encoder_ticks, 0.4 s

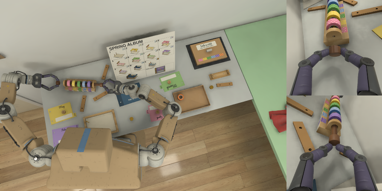R joints 65 28 -68 99 -38 -10 125, 473 33 54, 31 83 -46, 86 -4 50, 6, tips 0 -12 146, 0 11 146. L joints 104 49 -124 51 -48 72 105, 490 357 54, 9 -79 -61, -98 5 -21, 21, tips 0 21 145, 0 -17 145. Torso joints 388. Base. Camera 101 -214 1264, 24 -1 -97, 0 -100 1
2792,2365,1280,3177,1617,1938,3466,6,0,-12,146,0,11,146,3226,2604,640,2628,1506,2866,3245,21,0,21,145,0,-17,145,388,0,0,2048

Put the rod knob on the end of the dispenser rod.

2803,2300,1262,3138,1628,1907,3469,6,0,-12,146,0,11,146,3228,2604,640,2629,1505,2865,3245,6,0,4,138,0,9,133,387,0,0,2048
